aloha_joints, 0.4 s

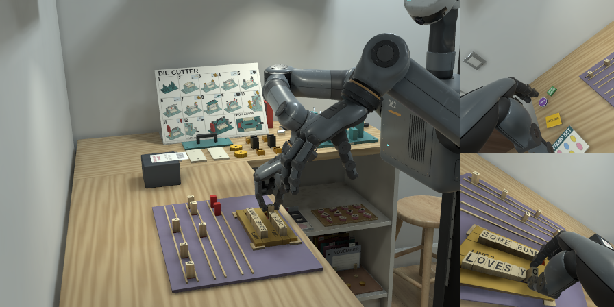R joints 73 63 -69 128 -128 93 -79, 450 -96 877, 2 2 -100, 94 -35 1, 4, tips 16 31 124, 25 59 125, 6 44 67, -13 41 60. L joints 26 80 10 125 78 -96 40, 504 337 1110, 0 0 -100, -100 0 0, 96, tips 17 13 122, 29 -106 123, 6 -107 125, -18 -107 121. Torso joints 566. Camera 875 1169 1449, -24 -92 -31, -96 26 -4
[0.451, 1.401, 0.177, 2.185, 1.368, -1.667, 0.693, 1.00, 0.017, 0.013, 0.122, 0.029, -0.106, 0.123, 0.006, -0.107, 0.125, -0.018, -0.107, 0.121, 1.278, 1.101, -1.213, 2.241, -2.237, 1.622, -1.375, 0.04, 0.016, 0.031, 0.124, 0.025, 0.059, 0.125, 0.006, 0.044, 0.067, -0.013, 0.041, 0.060, 0.566]

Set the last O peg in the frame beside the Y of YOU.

[0.451, 1.401, 0.178, 2.186, 1.368, -1.667, 0.693, 1.00, 0.017, 0.013, 0.122, 0.029, -0.106, 0.123, 0.006, -0.107, 0.125, -0.018, -0.107, 0.121, 1.260, 1.078, -1.238, 2.232, -2.276, 1.613, -1.358, 0.04, 0.016, 0.030, 0.124, 0.025, 0.059, 0.125, 0.006, 0.044, 0.067, -0.013, 0.042, 0.060, 0.566]
